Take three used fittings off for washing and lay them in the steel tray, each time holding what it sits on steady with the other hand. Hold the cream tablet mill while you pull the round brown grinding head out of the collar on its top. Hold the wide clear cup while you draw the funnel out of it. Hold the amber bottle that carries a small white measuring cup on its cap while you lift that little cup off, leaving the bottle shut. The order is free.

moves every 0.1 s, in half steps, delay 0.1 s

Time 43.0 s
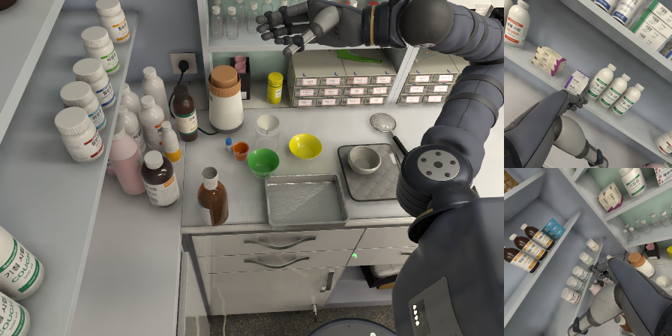C553 R512586383409522465468517593096t515488623i521606624m504606625r487607622l472604602e625612408 L480628268445533577582503558096t515512623i521394624m504394625r487393622l472396602e530684205

hold
Lm500502500
Li498500500m500519499r500511501l500502501
Li496500500m500544485r500542494l502524507
Li495500500m501555462r502563467l506554496
L500500500m502540457r503550448l507560468
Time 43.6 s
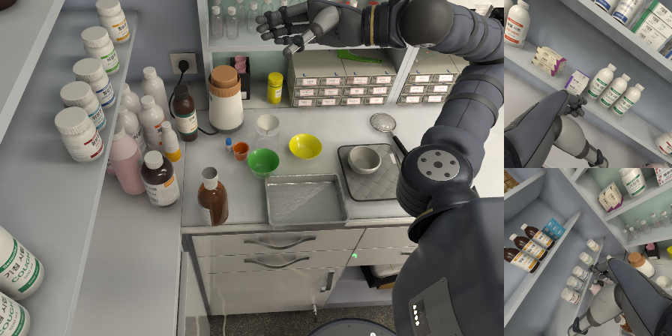C553 R512586383409522465468517593096t515488623i521606624m504606625r487607622l472604602e625612408 L480628268445533577582503558086t515512623i518395624m504429617r487424620l473412608e530684205

Li498500500m502517470l505537455
Ll501511465
Lm500501494l500500486
Lt500499500i500501500m500500495r500499495l500499494
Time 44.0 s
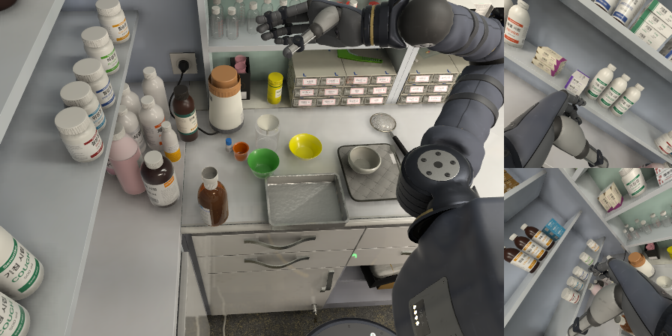C553 R512586383409522465468517593096t515488623i521606624m504606625r487607622l472604602e625612408 L480628268445533577582503558072t515512623i515395624m506457579r490461571l478462564e530684205

R497512510501496498500 L494500515496504498500t500491501i500509501
R495530527505490496500 L484502539493510496500t500486501i500512501
R491550547508486493500 L475506568488518493500t500485501i500515501
R489568562510482490500 L473508592485524490500t500487500i500514500e456458522
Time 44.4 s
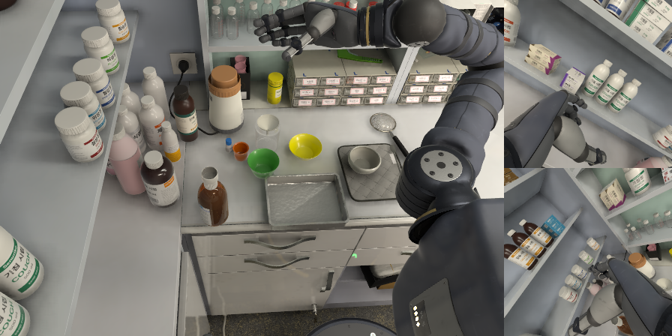C553 R512590387411524461464516592096t515488623i521606624m504606625r487607622l472604602e626616409 L478629273449536578585503553055t515501624i515406625m506457574r490460566l479461560e528682207

R494578567511480488500 L481512603482528488500t500487500i500513500e447436501
R497582564511480488500 L493518603481530490500t500487500i500512500e451432503
R502584560513482489500 L508524600482530491500t500488500i500512500e458434507
R506586557512482490500 L522526600482530491500t500490500i500512500e460434511
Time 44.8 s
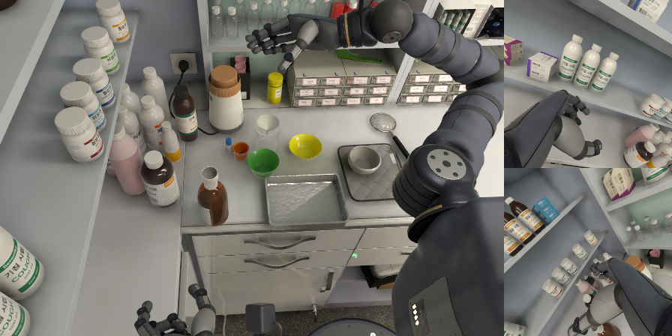C553 R510608400420535450451512587096t515488623i521606624m504606625r487607622l472604602e630628406 L475633296470551581594502534031t515485624i515423625m506457574r490460566l479461560e518671211

R508588557510484490500 L532530597484528492500t500491500i500505500e471454530
R511590556510486490500 L540532594486526492500t500498500i500504500e482480551
R515590553511488492500 L549534592487526495500t500497500e489492562
R518588551510488494500 L552534589488524496500t500497499i500504499e494496562
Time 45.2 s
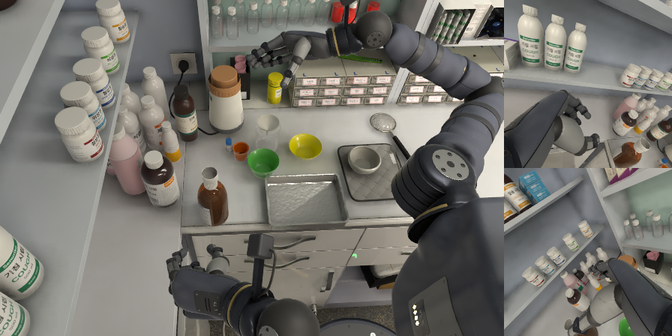C553 R512630414430544444441508580096t515488623i521606624m504606625r487607622l472604602e633639403 L484641319492562578599498512018t515477624i516431625m506457574r490460566l479461560e511661221

R522588548510490494500 L553532587489522499500t501486496i501514496m500500498r500500498l500500498e497496564
R524590549510492494500 L553532587489520499500t500496499i500504499m500499500r500500499l500500499e492478557
R526590548507494495500 L548530589491518500500t501490498i501509498m500500498r500500498l501500498e483452545
R527588546506494497500 L542528588494516503500t500502501i500497501m500500501r500500501l501500501e478428541
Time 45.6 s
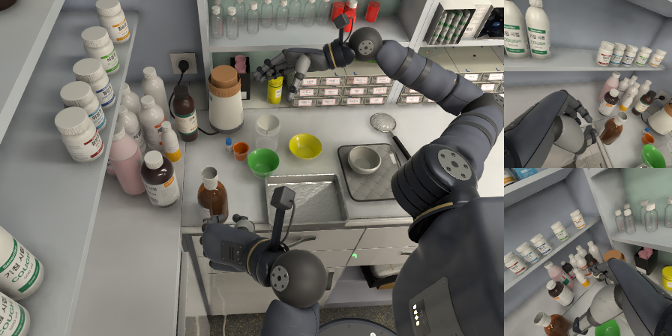C553 R518650425435550442436506577096t515488623i521606624m504606625r487607622l472604602e634648400 L495648339504568573600498497005t516468622i516440623m506456573r490460565l479461558e508655233

R527588546508496498500 L530524575495514504500t499506502i499493502l500500501e483430536
R527588546 L516516559496510503500e490444531
R529588547504502500500 L508508536e495462522
R528588549504504500500 Le498484508
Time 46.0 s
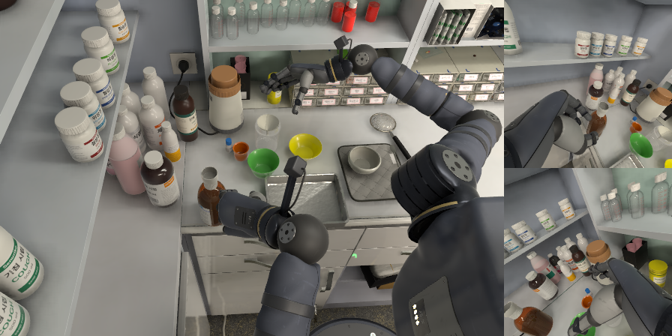C553 R523669436436552443435503576096t515488623i521606624m504606625r487607622l472604602e633658396 L500653352508571570599500489013t515473624i515433625m506456574r490460566l478461559e506643240

R526584548504506500500 L500500500500500500500
R526578550504508502500 L499498497
R522566544
R516550534502506501500e493510501
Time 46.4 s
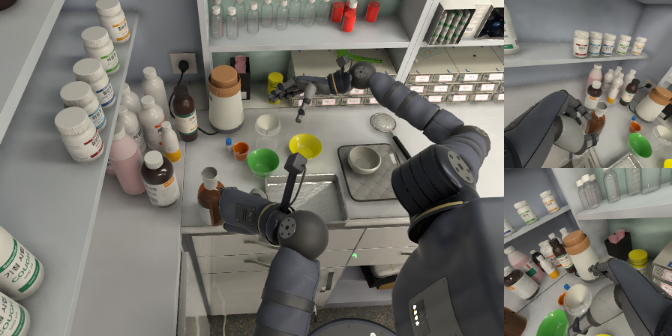C553 R528685445433552447438501579096t515488623i521606624m504606625r487607622l472604602e631665394 L500653352508571570599500489014t515474624i515433625m506456574r490460566l478461559e506643240

R508530520e500494504
R502510508e501494503
Re500498500
hold
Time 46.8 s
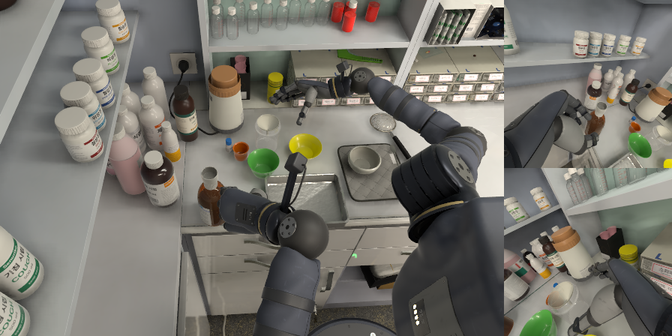C553 R529690449432553449440500580096t515488623i521606624m504606625r487607622l472604602e629666395 L500652353508571570599500489014t515474624i515433625m506456574r490460566l478461559e506643240

hold
hold
R489512487e504494502
R475524475e506486506
R468528471e505478512
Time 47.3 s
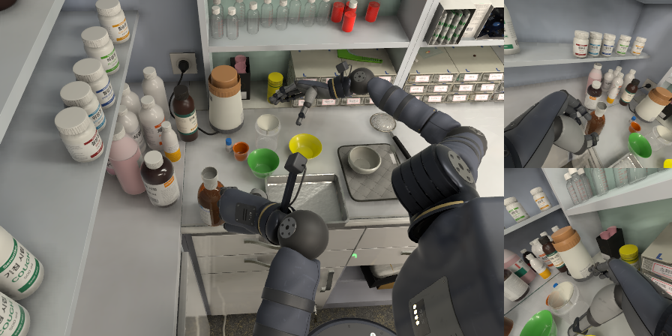C553 R528691448432553449440500580096t515488623i521606624m504606625r487607622l472604602e630666395 L500653353508571570599500489014t515474624i515433625m506456574r490460566l478461559e506643240

R465530472e501474514
R463532471e496480516
R463528471e491492513
R468524476e489504508
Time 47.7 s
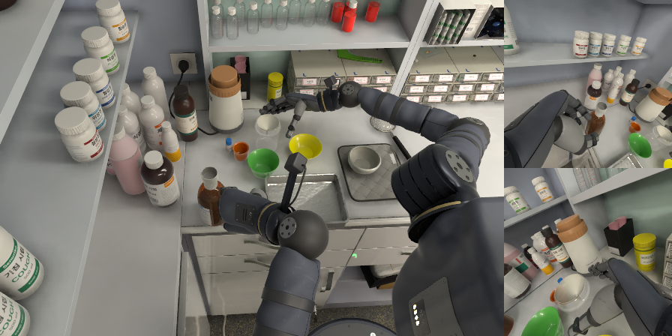C553 R520699441432553449440500580096t515488623i521606624m504606625r487607622l472604602e629661398 L500653353508571570599500489014t515474624i515433625m506456574r490460566l478461559e506643240

R474518481e490506506
R486512488e494504503
Re499498502
hold
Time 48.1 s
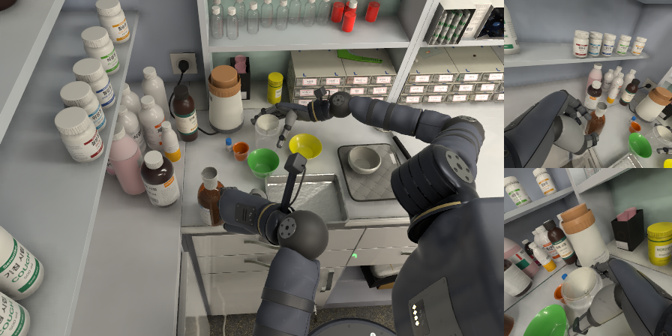C553 R515702437432553449440500580096t515488623i521606624m504606625r487607622l472604602e628662399 L500652353508571570599500489014t515474624i515433625m506456574r490460566l478461559e506643240

hold
Rt500504501i500496501m500496500r500496500l500497502
Rm500495500r500495500
Rt500504501i500494501m500495500r500495500l500497502
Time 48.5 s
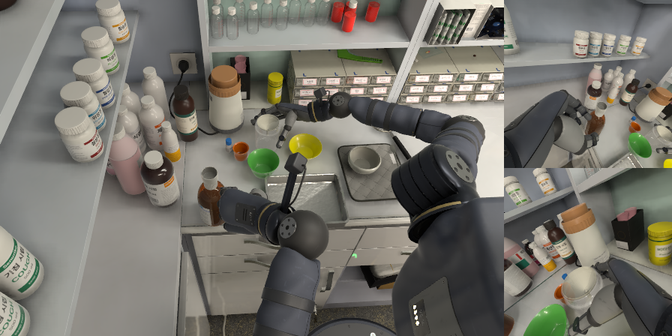C553 R516702437432553449440500580096t515491624i521602625m504603625r488603622l472602604e628662399 L500652353508571570599500489014t515474624i515433625m506456574r490460566l478461559e506643240

Rt500507500i500494500m500495500r500495500l500496502
Rt500506500i500495500m500495500r500495500
Rt500505500i500496500m500495500r500495500l500497501
Rt500505500i500495500m500495500r500495500
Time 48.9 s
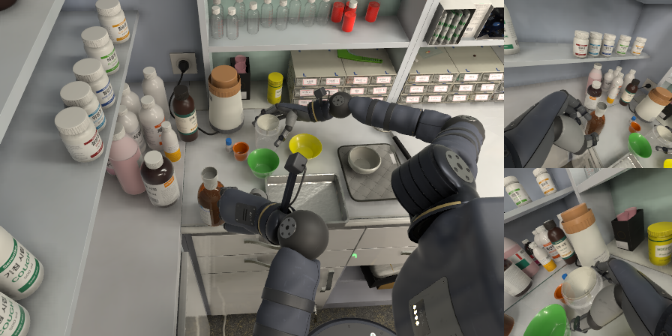C553 R516702437432553449440500580084t515498624i521596625m504598625r488598622l472598606e628662399 L500652353508571570599500489014t515474624i515433625m506456574r490460566l478461559e506643240

Rt500506500m500495500r500495500
Rt500505500i500496500m500495500r500495500l501494503
Rt500505500i500495500m500495500r500495500l501486504
Rt500505500m500495500r500495500
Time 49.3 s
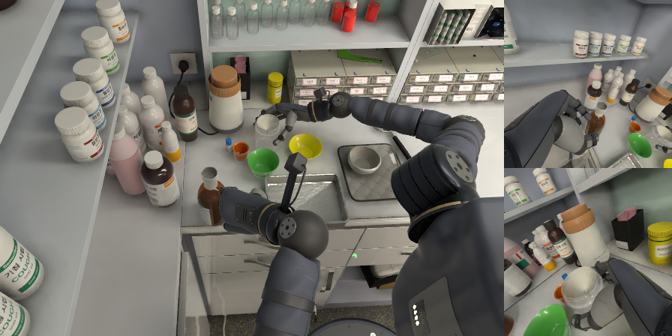C553 R516702437432553449440500580071t515504624i521589625m504591625r488590622l473591609e628662399 L500652353508571570599500489014t515474624i515433625m506456574r490460566l478461559e506643240

Rt500505500i500495500m500495500r500495500l500493501
Rt500505500i500498500m500499500r500495500l500501500
Rt501518500i500492500m500496500
Rt501530497i500486500m500493500r500497500
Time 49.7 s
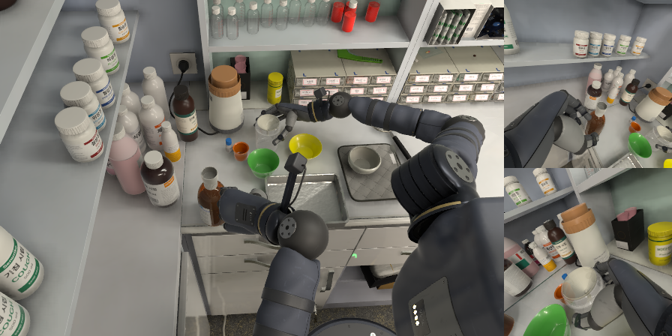C553 R516702437432553449440500580068t515505624i521587625m504589625r488586622l473585610e628662399 L500652353508571570599500489014t515474624i515433625m506456574r490460566l478461559e506643240

Rt501533495i500483499m500491499r500496500
Rt501533495i500482499m500489499l500499500
Ri499481499
R500496500
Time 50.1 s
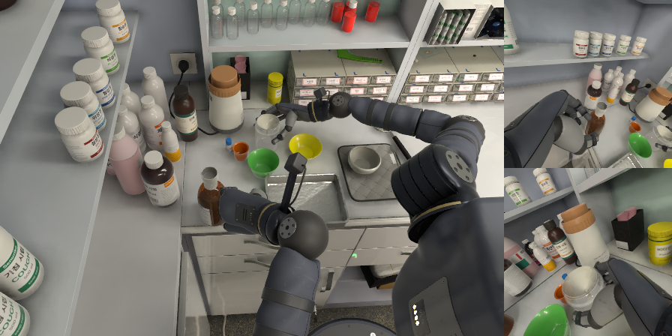C553 R516702437432553449440500580065t516508625i521587625m504589626r487587622l473585610e628662399 L500652353508571570599500489014t515474624i515433625m506456574r490460566l478461559e506643240

R498480499
R499460497
R499446497
R501440494
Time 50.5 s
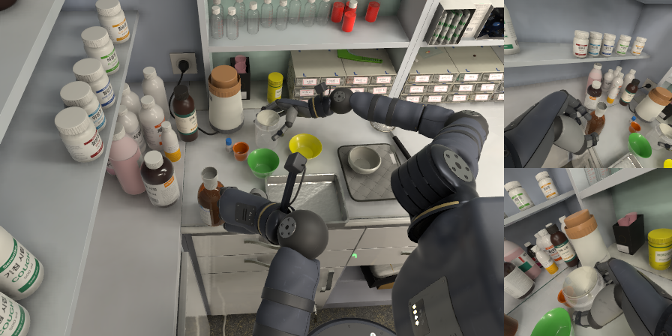C553 R515695437432553449440500580065t516508625i520587625m504589626r487587622l473585610e629657401 L500653353508571570599500489014t515474624i515433625m506456574r490460566l478461559e506643240

R498442483499494502500
R495450468499490502500t500532494r501495500
R493468449500486500500
R493486433500482500500
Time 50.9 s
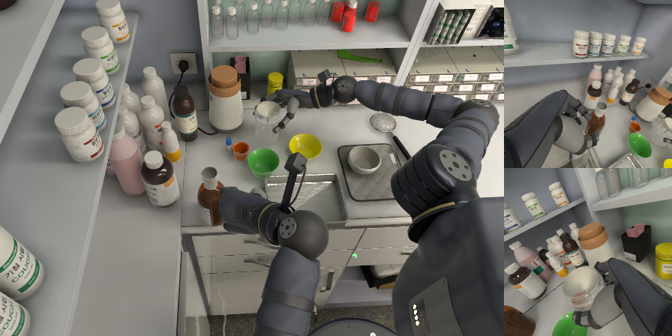C553 R515685432435552445436500577065t516508624i520587625m504589626r487587622l473585610e631651401 L500652353508571570599500489014t515474624i515433625m506456574r490460566l478461559e506643240

R491496427500478500500
R489498426500478500500
R489498426500478500500
R492500426500478500500
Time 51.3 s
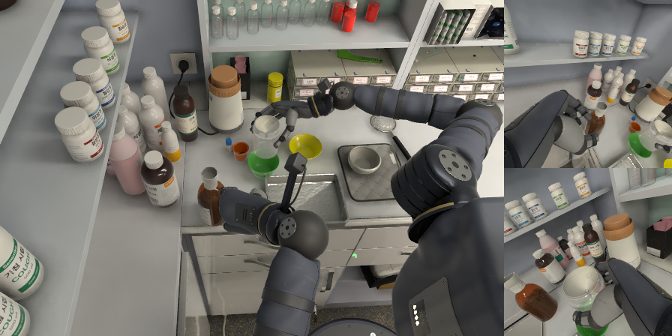C553 R513684416444553436425500566065t515509624i520587625m504589626r487587622l473585610e632650401 L500652353508571570599500489014t515474624i515433625m506456574r490460566l478461559e506643240

R492500426500478500500
R489500426499480502500
R489500426500480500500
R489498426500478500500
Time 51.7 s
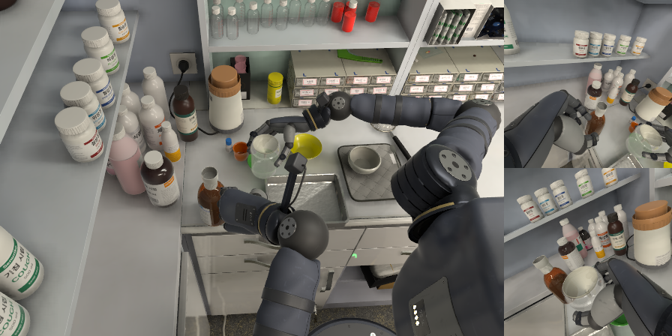C553 R512684399454552428416500553065t515509624i520587625m504589626r487587622l473585610e632651401 L500652352508571570599500489014t515474624i515433625m506456574r490460566l478461559e506643240

R490498425500478500500
R489500426500478500500
R489500426500480500500t499531495m501489498
R489498426500480500500 L500504500
